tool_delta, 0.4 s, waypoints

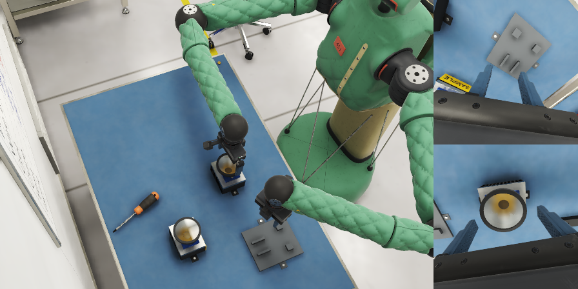R 125 1627 879, 0 100 0, -49 0 87, 108. L 249 1595 651, 0 100 0, 72 0 -70, 48. Base. Camera 1766, 4 87 50, 100 -5 0

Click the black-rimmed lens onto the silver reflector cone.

R491580452500500500500 L501499499 B500500500
